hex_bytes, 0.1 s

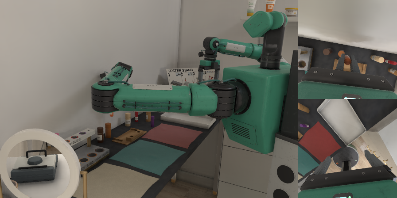R 336 301 1518, 0 100 0, 83 0 56, 110. L -177 416 1350, -30 94 16, 45 -1 89, 18. Base. Camera 567, 1 26 97, 100 -3 0

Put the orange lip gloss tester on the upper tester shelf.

8008008008008008000007F26D97BD801810803FFF800800800
